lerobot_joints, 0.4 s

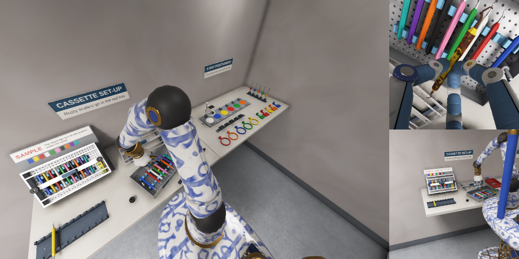R joints 8 22 27 122 -32 43 -63, 439 53 91, 6 -18 -98, -24 95 -19, 4, tips 0 -15 147, 6 4 146, -7 4 146. Torso joints 557. Base. Camera 3 100 734, 55 -45 -71, -64 -77 0
{"j1.pos": 8.2, "j2.pos": 22.1, "j3.pos": 26.9, "j4.pos": 121.9, "j5.pos": -31.6, "j6.pos": 42.7, "j7.pos": -63.0, "grip.pos": 3, "thumb_x.pos": 0.0, "thumb_y.pos": -15.2, "thumb_z.pos": 146.7, "index_x.pos": 6.1, "index_y.pos": 3.8, "index_z.pos": 145.9, "middle_x.pos": -6.7, "middle_y.pos": 3.7, "middle_z.pos": 146.2, "t1.pos": 556.6, "forward.pos": 0.0, "left.pos": 0.0, "turn_left.pos": 0.0}

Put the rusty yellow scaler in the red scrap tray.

{"j1.pos": 21.7, "j2.pos": 29.0, "j3.pos": 24.5, "j4.pos": 109.6, "j5.pos": -27.5, "j6.pos": 44.3, "j7.pos": -79.4, "grip.pos": 0, "thumb_x.pos": 0.0, "thumb_y.pos": -9.7, "thumb_z.pos": 144.4, "index_x.pos": 0.9, "index_y.pos": 0.2, "index_z.pos": 142.8, "middle_x.pos": -0.7, "middle_y.pos": -0.2, "middle_z.pos": 142.7, "t1.pos": 556.6, "forward.pos": 0.0, "left.pos": 0.0, "turn_left.pos": 0.0}
